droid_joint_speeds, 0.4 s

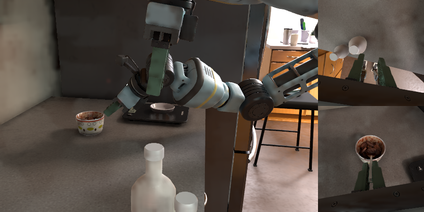R joints 68 3 -31 72 -8 -80 -151, 716 -164 84, 72 -24 -65, -14 -97 21, 8. L joints 119 30 -82 89 93 -100 61, 533 154 248, 15 1 -99, 5 -100 0, 30. Torso joints 477. Camera 460 606 363, 14 -94 -31, -99 -15 2

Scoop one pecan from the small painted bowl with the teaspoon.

[-0.12, 0.06, -0.13, 0.02, -0.27, 0.29, 0.20, 1.00, 0.00, 0.00, 0.00, 0.00, 0.00, 0.00, 0.00, 0.73, 0.000]
